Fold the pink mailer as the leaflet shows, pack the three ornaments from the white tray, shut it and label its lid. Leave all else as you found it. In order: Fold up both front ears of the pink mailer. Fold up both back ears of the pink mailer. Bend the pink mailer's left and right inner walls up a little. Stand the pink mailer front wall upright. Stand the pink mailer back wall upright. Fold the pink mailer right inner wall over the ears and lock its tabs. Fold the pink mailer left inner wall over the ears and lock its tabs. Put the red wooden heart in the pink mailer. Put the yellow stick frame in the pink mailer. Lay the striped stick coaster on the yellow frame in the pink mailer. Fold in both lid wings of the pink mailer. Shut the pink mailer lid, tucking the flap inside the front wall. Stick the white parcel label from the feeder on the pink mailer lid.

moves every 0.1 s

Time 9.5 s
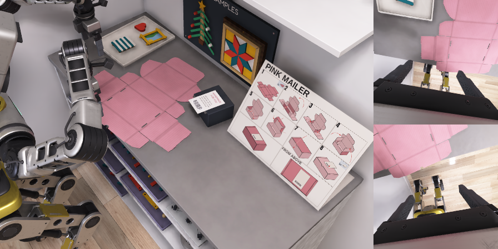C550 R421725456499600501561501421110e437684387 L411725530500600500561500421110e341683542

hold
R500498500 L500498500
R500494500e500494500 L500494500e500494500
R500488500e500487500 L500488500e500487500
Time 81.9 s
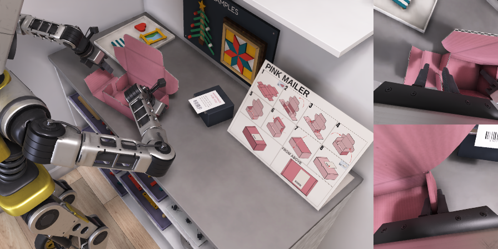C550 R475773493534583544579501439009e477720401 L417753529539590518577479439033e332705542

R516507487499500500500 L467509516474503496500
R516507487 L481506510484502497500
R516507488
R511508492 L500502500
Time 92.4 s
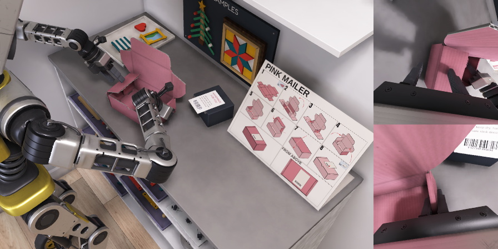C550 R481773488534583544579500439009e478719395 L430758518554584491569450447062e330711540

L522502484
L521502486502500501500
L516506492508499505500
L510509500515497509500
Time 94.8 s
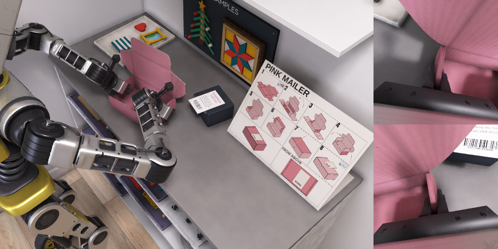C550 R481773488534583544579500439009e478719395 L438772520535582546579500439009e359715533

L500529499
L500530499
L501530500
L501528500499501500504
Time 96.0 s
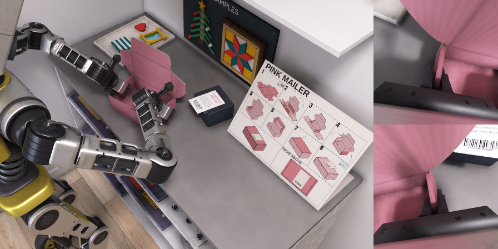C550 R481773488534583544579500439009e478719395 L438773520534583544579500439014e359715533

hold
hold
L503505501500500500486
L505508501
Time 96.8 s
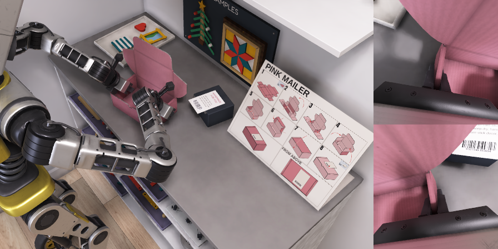C550 R482773489536583543577500436009e478719396 L441773523535583543577501436009e359715533

R505506521500505501500 L515505530500505500500
R504506522500505501500 L514505530500505500500
R504506520500505501500 L515505529500505499500
R504506519500504501500 L514505527500505499500
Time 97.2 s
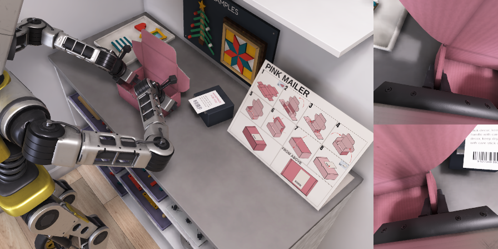C550 R485773498540583539571500429009e476720405 L447773535539583539571500429009e358711535

R502506513500502501500 L509505518
L505505508
hold
hold
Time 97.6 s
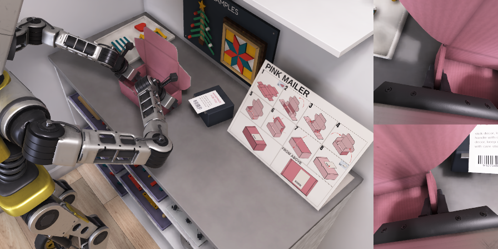C550 R486773500541583539569500428009e475721409 L448773538540583539569500428009e358711535

R498501503500500501517 L502500503500500500517
R496494504500500501521e502494504 L502493502500500500521
R496474502 L499472499
R496455496500500500505 L495452496500499499506e495476509
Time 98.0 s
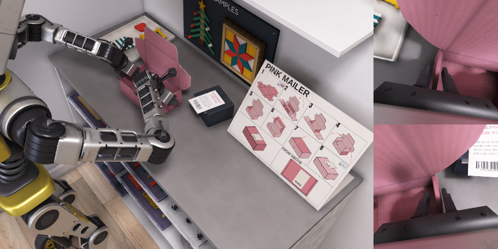C550 R484765501540583539569500428035e476718409 L448765538540583539569500428036e358709536

R494449489499500501500 L487448494499499501500e489472511
R493455482498500502505 L478454494498500503504e484477510
R492469468496500504500 L463470494496500504500e471482511
R491482455494499506505 L449485494494499506505
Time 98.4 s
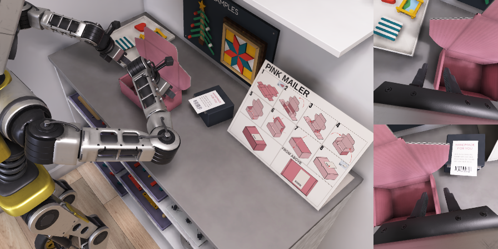C550 R481748489536586535569500428045e481710404 L435748535536586535570500428045e350698541

R490490448493499507500 L443492494493499507500
R489494446493500507505 L443493494493500507505
R489494446493500507500 L443494494493500507500
R490494450493500507500 L446494494493499507500
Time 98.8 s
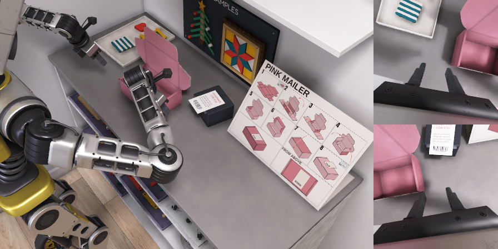C550 R476744466527593527570500429050e483707387 L410744533527593526570500429050e330695543

R494497469495500505500 L466497496496499505500
hold
hold
hold
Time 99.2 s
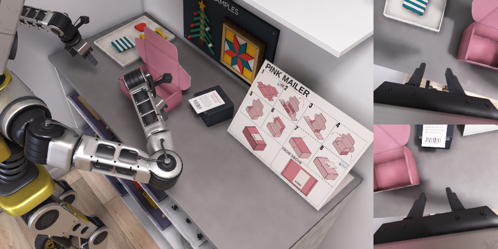C550 R475744461524594524570500429050e483705381 L404744532524594525571500429050e323694543

hold
hold
R500500499 L499500500
R500500498
hold
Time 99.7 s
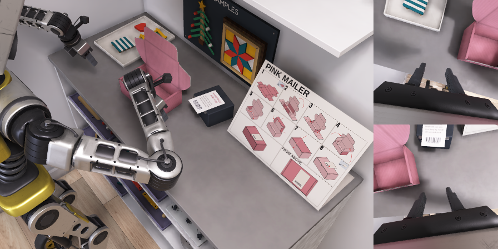C550 R474743461524594524570500429050e483705380 L404744532524594524571500429050e323694543

hold
hold
B500500498
B501500490
B502500479
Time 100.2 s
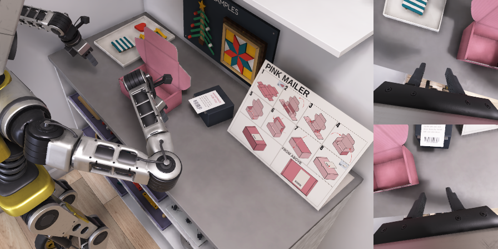C550 R475743459524594523569500428050e482705379 L405744532524594524570500428050e324694543

L501500500 B502500467
R500500499 B502500456
R500500498 L501500499500501500500 B503500447
B504500439
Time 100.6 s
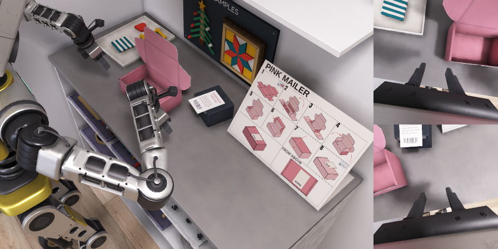C550 R480743445527594520559500419050e477705364 L420744526527594521559500420050e341694548

B505500433
B505499428
B505499425
B505500424
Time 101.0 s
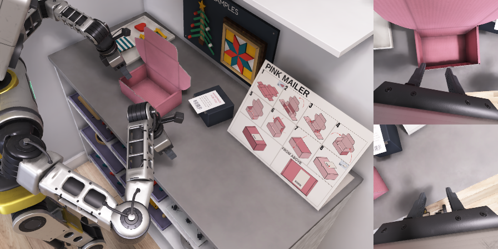C550 R484744420531594514540500408050e463705342 L444744512531594514540500408050e372694551

B505500424
R500500500 L500500500 B505500426
B504500430
B504499436
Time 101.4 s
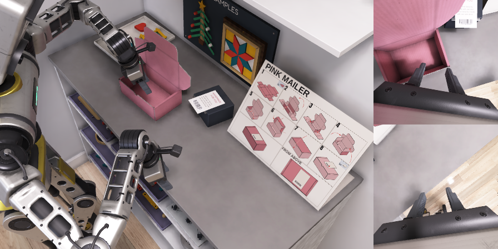C550 R482744394533594507518500402050e444705323 L464744493533594507518500402050e403694547

B504499444
B503500452
R500500501 L500500501 B502500461
B502500472
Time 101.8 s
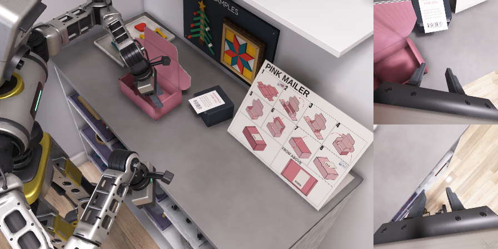C550 R478744377534594501503500400050e429705312 L475744477534594501503500400050e423694540

B501500483
R501500501 L500500501
hold
R500500501
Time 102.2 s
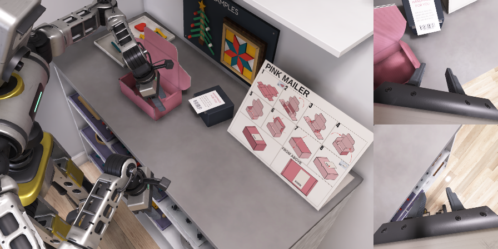C550 R477743374534594500500500400050e426705311 L477744474534594500500500400050e426694539

hold
hold
hold
L485500523500496500500
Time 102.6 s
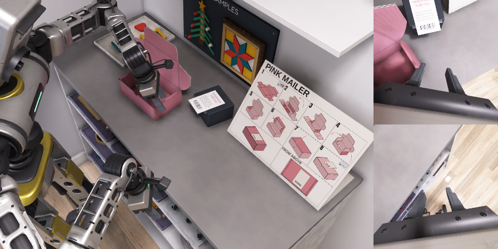C550 R477744374534594500500500400050e427705311 L476744475534594500500500400050e426694539

L469500547500491500503
L463500555500489501500
L464500554500489504500
L465500553498490506500
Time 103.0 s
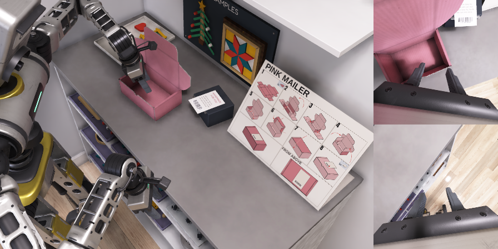C550 R477744374534594500500500400050e427705311 L460743500531595505517500401053e401690551

L464501553497490507500
L463501554497489505500
L464500554498489502504e428487496
L464500554500489498500
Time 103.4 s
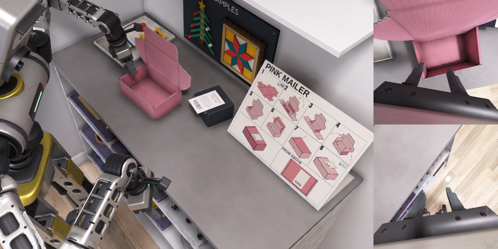C550 R477744374534594500500500400050e427705311 L444744523525597506532497405057e370684553

L465500554503489495500
L465500555506489495500
L469501557508487495505e453493476
L481505560506481496500e479499487
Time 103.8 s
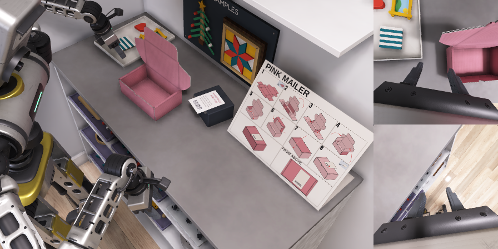C550 R477744374534594500500500400050e427705311 L430744548531593519550501414062e344679543

L495509562503475498504e504503502
L508513563502471499500e524506514
L515514562501468499503e536509519
L518514561501467499500e541510519
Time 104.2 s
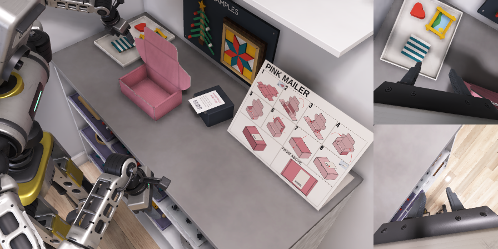C550 R477744374534594500500500400050e427705311 L434750576520592533583501444069e351681547

L518514561502468499505
L518514560502468499500
L518514558502468499504
L517513553502470499500
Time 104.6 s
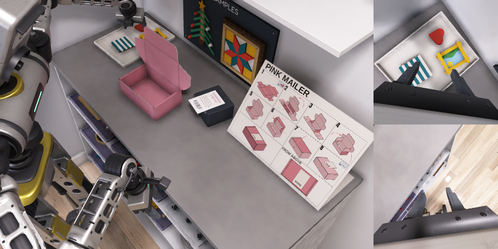C550 R477744374534594500500500400050e427705311 L441756603503591541599501489078e372685553

L515512547502474499500
L511508532501481499500
L507504515501490499500
L504501505
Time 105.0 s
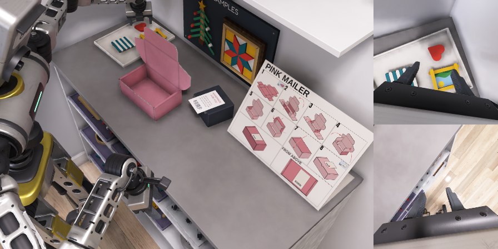C550 R477744374534594500500500400050e427705311 L445759615494591542599500513078e389689553

hold
hold
hold
hold
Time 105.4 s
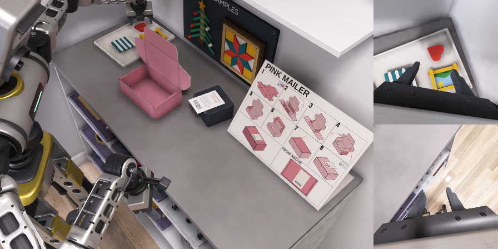C550 R477744374534594500500500400050e427705311 L445759615495591542599500513078e390689553

L495512513501507500497
L490524526502515500500
L491531528502514500500
L495531524502509500500
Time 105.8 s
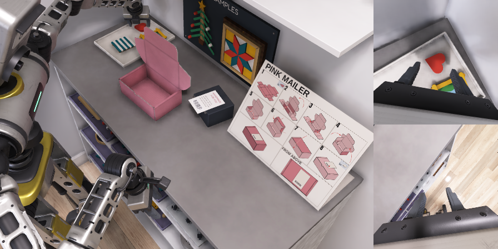C550 R477744374534594500500500400050e427705311 L442768623501590544600500497075e393691553

L498523516501505500500
L500514509
L500507504
hold
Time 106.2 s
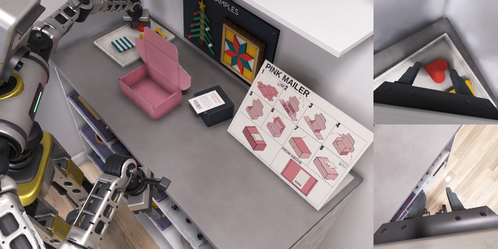C550 R477744374534594500500500400050e427705311 L441774628503589545600500493075e400697551

hold
L500502500500500500493
hold
L500502500500500500493
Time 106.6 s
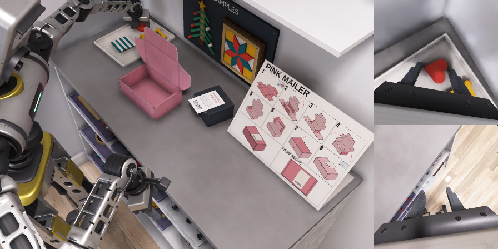C550 R477744374534594500500500400050e427705311 L441774628503589545600500493061e399697551

hold
L501502500500500500493
hold
L500502500500500500493
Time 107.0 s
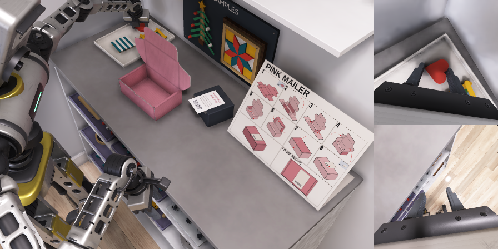C550 R477744374534594500500500400050e427705311 L441774628503589545600500493055e400697551

hold
hold
hold
L501495499
L500486498
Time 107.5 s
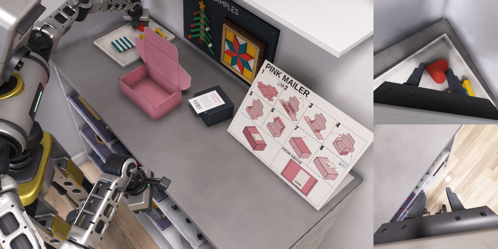C550 R477744374534594500500500400050e427705311 L442773628503589545600500493054e399696551

L498470491500501500500
L497460482499502500500
L494468471499504500500
L492483459500506500500
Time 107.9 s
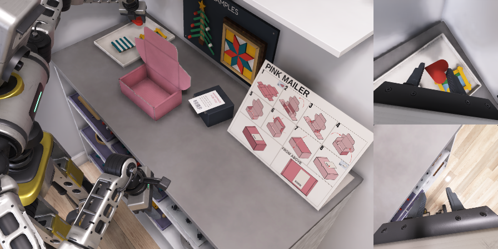C550 R477744374534594500500500400050e427705311 L439759618505589545599500488054e384688554

L491492451500507500500e455491499
L490494445499507500500
L490495440499508500500
L489495439499508501500
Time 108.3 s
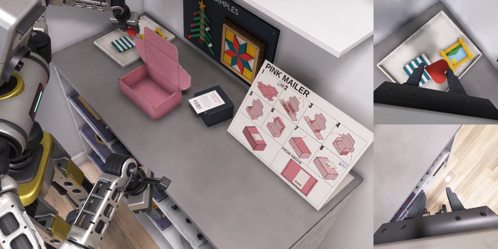C550 R477744374534594500500500400050e427705311 L435756594511589544597500476054e365684552

L488495439499508501500e473495492
L488495438499508501500
L489495438499509500500
L490496439498509501500
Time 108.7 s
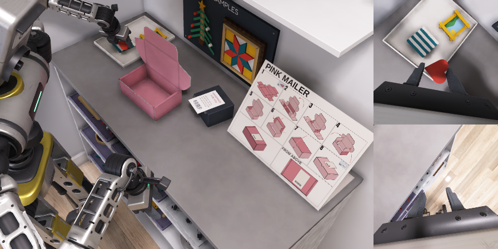C550 R477744374534594500500500400050e427705311 L431754570515589542594500466054e354681548

L496496439497510501500
L510497441496512503500e513505505
L525498445496515504500
L538500451498517502500
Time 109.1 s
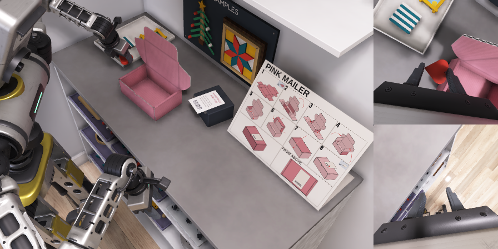C550 R477744374534594500500500400050e427705311 L437752542520592534584501446054e359682550

L544501457500518499500
L543501461501517498500
L536500468500514498500
L522500481500509499500
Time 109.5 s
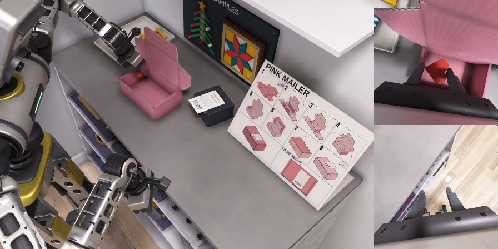C550 R477744374534594500500500400050e427705311 L454752526530591529569500428054e380687554

L510500492500504499500
hold
hold
hold
hold
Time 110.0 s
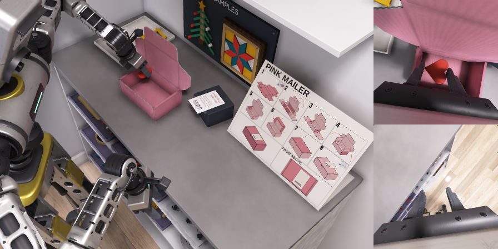C550 R477744374534594500500500400050e427705311 L455752525531591528568500427054e383688554

L498513500
L496526499
L497531499500501500500
L500530500
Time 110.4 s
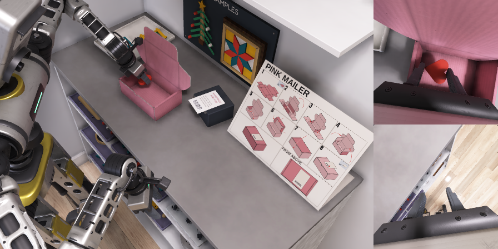C550 R477744374534594500500500400050e427705311 L454763525531591528568500426054e385689554

L500530500500500500500
L500529500
L500523500
L499516499500500500510
